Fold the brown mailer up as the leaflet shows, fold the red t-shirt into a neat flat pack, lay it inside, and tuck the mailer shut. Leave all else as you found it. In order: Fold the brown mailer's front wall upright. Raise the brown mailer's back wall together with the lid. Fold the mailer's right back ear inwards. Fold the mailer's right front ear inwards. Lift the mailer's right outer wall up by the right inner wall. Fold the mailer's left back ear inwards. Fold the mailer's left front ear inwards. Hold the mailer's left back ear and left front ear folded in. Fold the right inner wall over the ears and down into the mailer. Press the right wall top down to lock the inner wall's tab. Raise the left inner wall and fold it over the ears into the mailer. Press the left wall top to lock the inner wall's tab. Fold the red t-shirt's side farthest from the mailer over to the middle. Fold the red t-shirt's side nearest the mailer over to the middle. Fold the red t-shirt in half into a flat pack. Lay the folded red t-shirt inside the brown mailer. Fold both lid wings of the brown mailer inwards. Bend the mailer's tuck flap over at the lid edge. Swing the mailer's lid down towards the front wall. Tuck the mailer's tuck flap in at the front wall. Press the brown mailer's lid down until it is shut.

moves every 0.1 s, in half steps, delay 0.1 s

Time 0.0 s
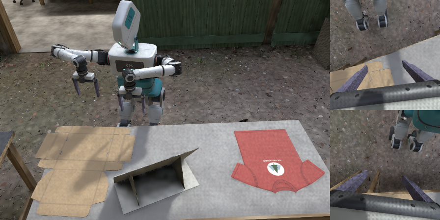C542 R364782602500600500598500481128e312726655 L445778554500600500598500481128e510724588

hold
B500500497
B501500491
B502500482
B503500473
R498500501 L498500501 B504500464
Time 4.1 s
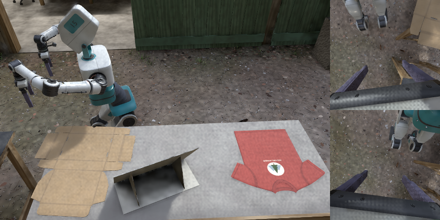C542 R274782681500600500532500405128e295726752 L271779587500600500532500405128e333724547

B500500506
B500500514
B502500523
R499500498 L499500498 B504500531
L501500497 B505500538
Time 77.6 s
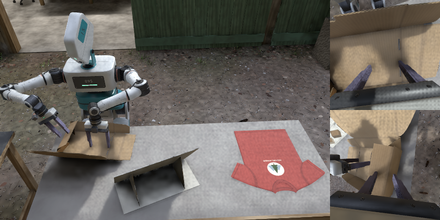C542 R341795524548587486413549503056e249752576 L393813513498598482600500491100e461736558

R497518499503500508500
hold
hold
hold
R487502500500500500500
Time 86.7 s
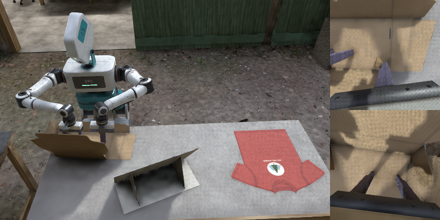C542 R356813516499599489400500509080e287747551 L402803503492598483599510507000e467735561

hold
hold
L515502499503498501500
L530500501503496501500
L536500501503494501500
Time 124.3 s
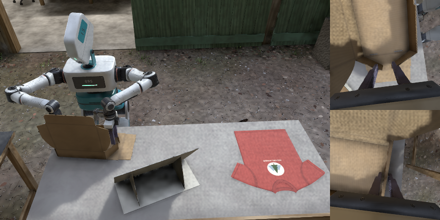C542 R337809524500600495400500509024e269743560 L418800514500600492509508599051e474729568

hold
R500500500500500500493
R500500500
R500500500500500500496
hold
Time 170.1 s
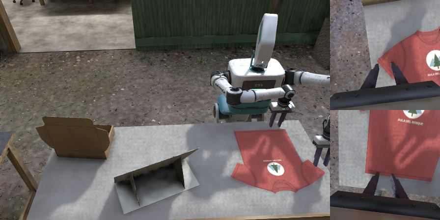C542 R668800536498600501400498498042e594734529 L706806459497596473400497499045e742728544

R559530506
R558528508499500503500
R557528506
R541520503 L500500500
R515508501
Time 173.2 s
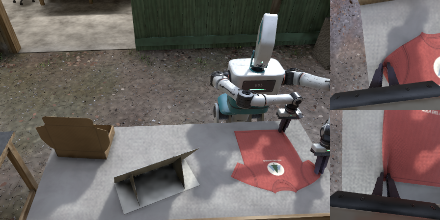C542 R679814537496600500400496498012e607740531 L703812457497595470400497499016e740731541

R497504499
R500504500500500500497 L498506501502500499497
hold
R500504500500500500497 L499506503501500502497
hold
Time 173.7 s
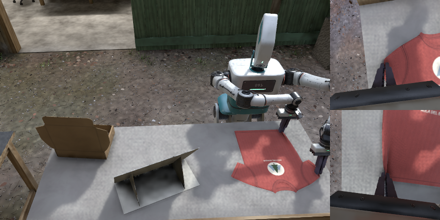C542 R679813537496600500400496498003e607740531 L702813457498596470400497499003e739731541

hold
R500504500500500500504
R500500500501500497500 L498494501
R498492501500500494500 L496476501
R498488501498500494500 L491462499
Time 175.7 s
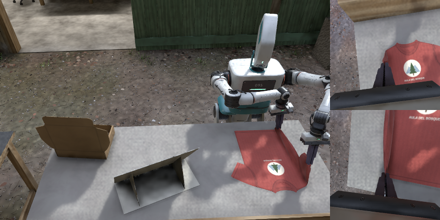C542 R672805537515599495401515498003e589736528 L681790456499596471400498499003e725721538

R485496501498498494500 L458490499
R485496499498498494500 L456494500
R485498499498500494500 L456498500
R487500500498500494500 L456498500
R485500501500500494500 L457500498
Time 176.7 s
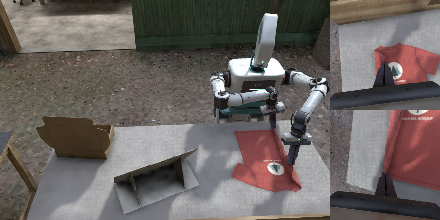C542 R664804537527596492404526496003e572739528 L656790456499596471400498499003e705724534

R487506500500500494500 L464516499e461504498
R487506500500500494500 L464518499
R489506499498500494500 L466518499
R492506501498500494500 L470520499
R491506499498500494500 L475520500
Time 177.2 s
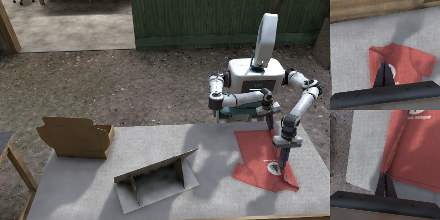C542 R661806537532594491405531495003e566741528 L647794456500596471400499498003e697726533

R491508499498498494500 L477522499
R494508500498498494500 L478524499
R494508502498500494500 L483524499
R494508500498500494500 L485524501
R496508499 L485524501
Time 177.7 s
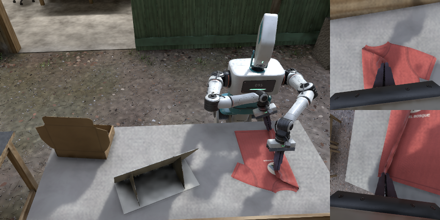C542 R659808537537592489407537494003e560744529 L641801456500596471400499498003e691731532

R497508499501500496500 L487524500499500498500
R497508499498500494500 L493526498
R498508501498498494500 L494526500
R498508501498498494500 L496526499
R498506501 L496520499
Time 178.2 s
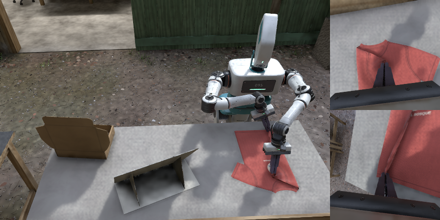C542 R658810537541590488409541492003e557746530 L639808456501596471400500498003e688734531

R500504500499500498500
hold
R500500500 L502500499
hold
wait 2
R494498500500500500513 L494500500500500500513
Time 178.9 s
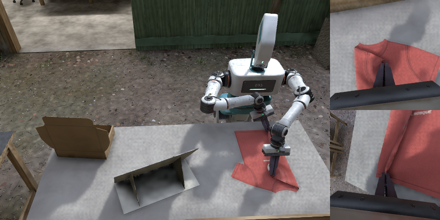C542 R658811537542590488409542492003e556747530 L638810456500596471400500498003e688735531

R487496500500500500523 L487502500500500500529
R483496499 L479504501
R480496498501500502527 L473502501500500500539
R475496500501502508500 L468502500
R471498501499502517500 L468500500
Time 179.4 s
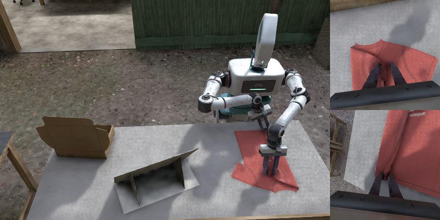C542 R654810536541590488409540493030e552747532 L633810456500596471400500498042e684737531

R481500500 L481500500
L494500500e499516496
R499502498501502502500 Le509524490
Le510522492
R500500500500500500500 Le506518494
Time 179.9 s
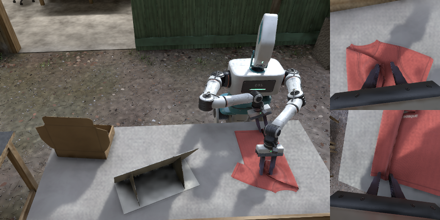C542 R650810536534593487406534494030e554744531 L630810456500596471400500498042e680743531

R496500501500500500500 L496500501e501518496
R485498501501500508500 L485498501e482514502
R470494499501502515506 L471496501
R459486497500502513500 L468488504496502508500
R449478494499502511508 L473480509492504513500
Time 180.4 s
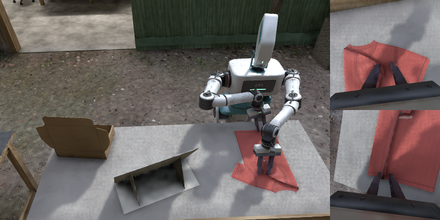C542 R646809536528595487404527494030e554742532 L626809456500596471400499498042e676746532

R451472491499500509500e461476522 L491474511494504513500
R453472491500500506500 L499472517497504511500
R455472492 L504470518499504511500
R460474492501502504500 L506472517501504508500
R475484494 L504484511
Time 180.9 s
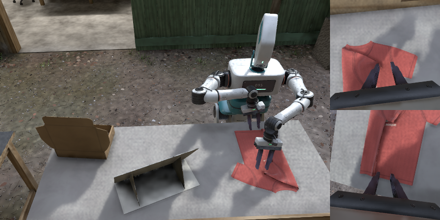C542 R632800534522597487402522495038e542737539 L624801460487594467401488503042e692740529

R492496496499500503500
hold
hold
R465494489501500504503 L520490523502500499500
R428486480501502508500 L538482544506498498500
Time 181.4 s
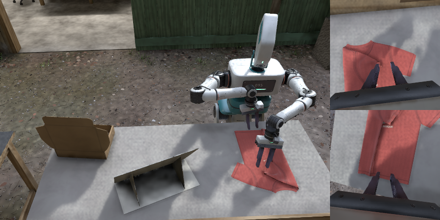C542 R628799532520597487402519495038e539737541 L626800463487594468401487503042e695738529

R416484477499502509500 L545476552506498498500
R418486477499500509500 L544478555505500496500
R418486477501500510500 L546478554505500496500
R422486474501502510500 L542480556507498496500
R438492460498502507500e474500530 L527488561509498495500
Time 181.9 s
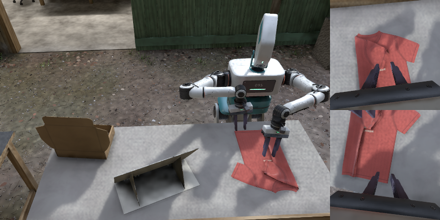C542 R607796526513598487401512496041e527739550 L637794476489595471401489501042e709733530

R454498444496502506500 L509500564509500497500
R460502437494500506500 L501504567509500497500
R462504437495500504503 L499504568511498494500
R460504437495502504500 L498504568511498494500
R460502437495502504500 L498504568511500494500
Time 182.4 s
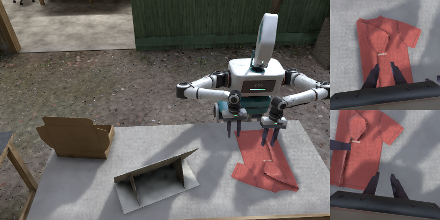C542 R593795509508598483400507497044e522741555 L639794496494598480400494499042e714729533

R463502439495500504500 L501504567511500494500
R466504437493500504500 L496504565511500496500
R480508435492500503500 L482508559509498497500
R495510434494500502500 L467512553508498497500
R501512432494502502500 L460516551507500496500
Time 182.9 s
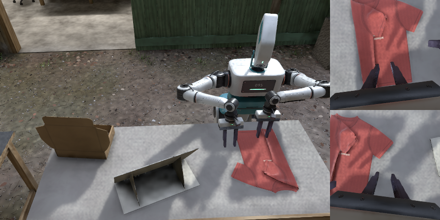C542 R586797493505598479400505497044e523743553 L636796512497599487400497498042e713727533

R502514432494502500500e523500475 L460516549508500497500
R501514432494500500500e525500475 L460514549508500497500
R501512432494500502500e527502474 L460514549508500497500
R501514434494500502500 L460514551508500497500
R501514434494500500500 L459516547508500497500
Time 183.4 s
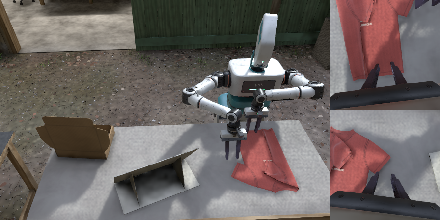C542 R587801472504597474400503497044e533744544 L624800527501600495400501498042e698728532

R502516436 L453520537506500498500
R503520440496500501500 L448526528506500498500
R504522444496500501500 L444530523506500498500
R504520448496500499500 L448528522504500499500
R502512468 L468516513
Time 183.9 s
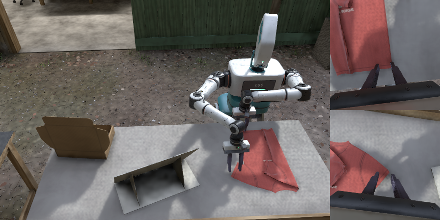C542 R587806458504596472400503497044e540746538 L611807535504600500400504498042e685731533

hold
hold
R500500500
L500500500
R500508500 L500508500
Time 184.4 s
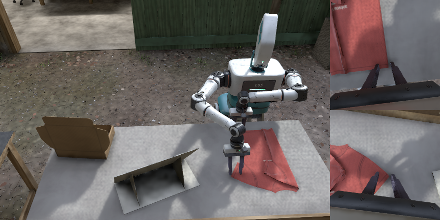C542 R588807455504596471400503497044e543747536 L608808536503600500400503498042e681733533

R500516500 L500516500
R500520500 L500518500
R500518500 L500518500
R500518500 L500518500
R500518500500500500494 L500518500500500500494
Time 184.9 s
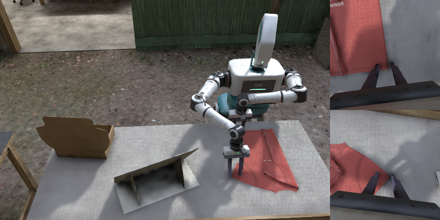C542 R588811455504596471400503497044e542749536 L608812536503600500400503498042e680734533

R502512499 L502512499
R504502499 L504504501
R506502500 L506504500
R506502500
R506502500500500500495 L504504499500500500495
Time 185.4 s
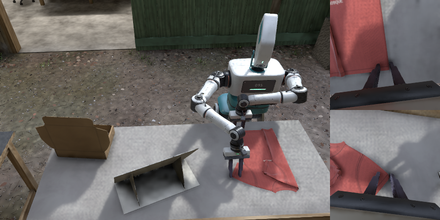C542 R589813455504596471400504497038e543750536 L609814536503600500400503498036e681735532

R506502500 L506504500
R506502500500500500495 L506504500500500500495
R506502500 L508504499
R506502498501500502495 L506504500500500500495
R506502500 L506504500
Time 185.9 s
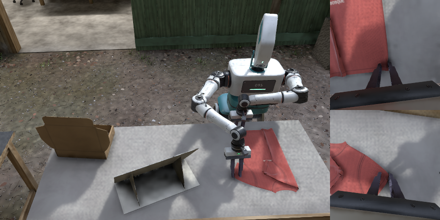C542 R590813455504596471400503497023e544750535 L610813536503600500400503498021e682735532

R504502501500500500495 L506504500502500499495
R504502501 L508504499
R504504499500500500495 L506504500500500500495
R506502500 L506504500
R504502499500500500496 L504504499500500500497
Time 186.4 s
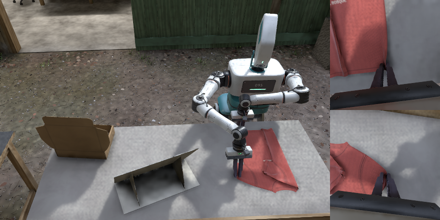C542 R592813455504596471400503497013e544750535 L612813536503600500400503498011e683735532

R502504499
R500504500500500500497 L502504499500502500497
hold
R497504499500500500497 L500504500
hold
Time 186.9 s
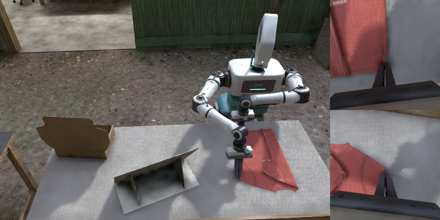C542 R592813455504595470400503497003e544750535 L612813536503600500400503498004e684735532

hold
R497504499502500499504 L500504500500500500504
R497496499 L498502501
R494476500 L492494501499500504500
R494460500 L489488499498500507500
R502460499 L496486499498500507500
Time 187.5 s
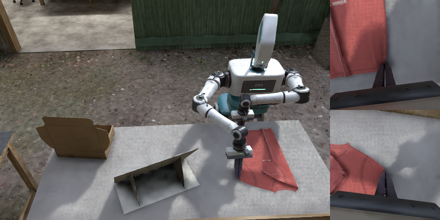C542 R591809455504596471400504497003e544748535 L611813536501600499400501498004e684734532

R510468499499502503500 L500488500498500507500
R515470499 L504488501498500507500
R517470501 L506488500
R519472500 L506490500499500504500
R523474501 L506490500498500507500
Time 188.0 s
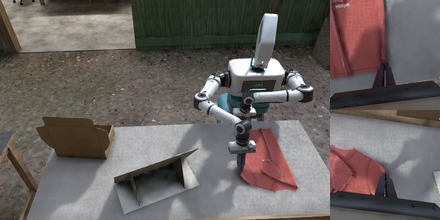C542 R594800455503595470400502498003e548744534 L611809536496600498400496498004e689733531

R526472502 L508490499498500507500
R526472502 L511490501497500505500
R530476501 L509490501499500504500
R534480499 L511492501499500504500
R535480499 L511492501498500507500
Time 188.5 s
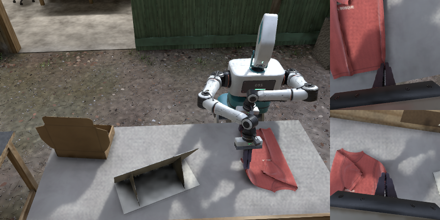C542 R602793455503596471400503498003e554740532 L614806536490599496400490499004e695731531

R536480501 L513492500498500507500
R539482502 L513494500499500504500
R540486501501500502500 L513496500499500504500
R542488501 L515494499498500507500
R542488501 L515494501498502507500
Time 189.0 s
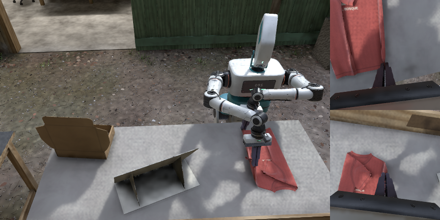C542 R611789455503596471400502498003e561738530 L617805536486599495401485499004e701731531

R542492501 L513496502498502507500
R544496500 L513498500497500505500
R544498500 L515500499497500505500
R544498500 L515500501498500507500
R544502500 L515500501500500506500
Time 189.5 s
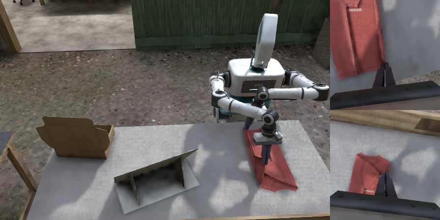C542 R625787456502596471400502498003e573736528 L621804536479597492402479500004e711731531

R542506501 L515502499499500504500
R542510501 L515502499497502505500
R540510501 L513504500498502507500
R540512499 L513504500498500507500
R538516500 L513504500498500507500
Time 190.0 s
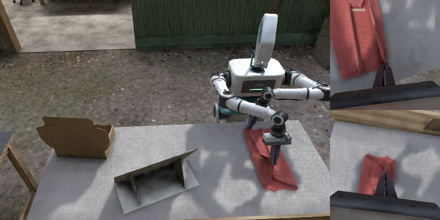C542 R637789456502596471400502498003e584737527 L625804536473596491404473501004e718733532

R536518501499500503500 L511504501
R534518501 L511506501499500504500
R530518501 L511508501498500507500
R525520500 L510508499498502507500
R523522501 L508508499499502504500
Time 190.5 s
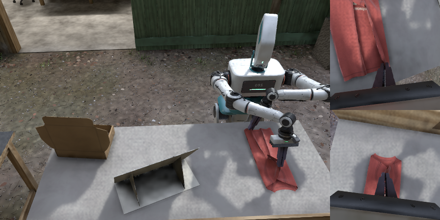C542 R646794456501596471400500498003e592740528 L628806536467594489405467502004e725735533

R523522499 L506506500497500505500
R519522500 L507506502497500505500
R515522501 L506508500497500505500
R513524500 L504508501499500504500
R513524500 L503508501500502506500
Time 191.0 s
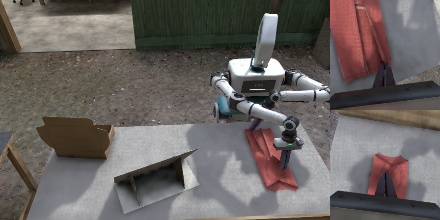C542 R651799456501596470400500498003e596743528 L630808536464592488407464503004e729737534

R511524501 L502510499500502506500
R506526500 L502510499497500505500
R504526499 L502508499497500505500
R504520501 L502506499
R503510501
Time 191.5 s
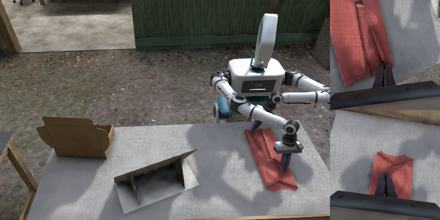C542 R653807456501596470400500498003e598747528 L631810536459590487409459504004e733741534

R500502500
hold
L500500500
R500500500501500502513 L500500500499500503512
R504502501 L504498501
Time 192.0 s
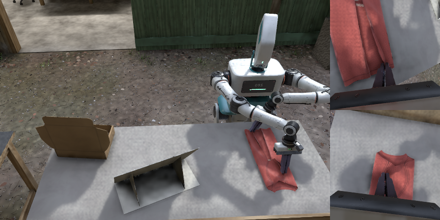C542 R653808456501596470400500498003e599747528 L631811536458590487409459504004e733741535

R511502501500500500529 L511498501500500500522
R519502500 L515496499
R523502501 L519496500
R517502501 L515496501
R506500500 Le508492504
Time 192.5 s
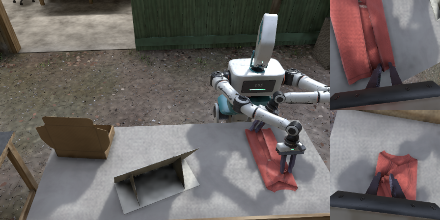C542 R657808456501596471400500498032e603747529 L634810536458590486409458504026e737741536

Re504510499 L500500500
R508500499500500500510 L508502499500500494504
R523502501 L521500499501498485500
R525500500 L530496501500498481506
L534496501500498481500
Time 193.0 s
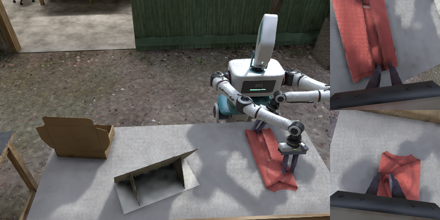C542 R661808456501596471400500498032e611749531 L638810536465593486406465503026e735737537

R502500499 L527498499499498485500
hold
L502500499
hold
hold
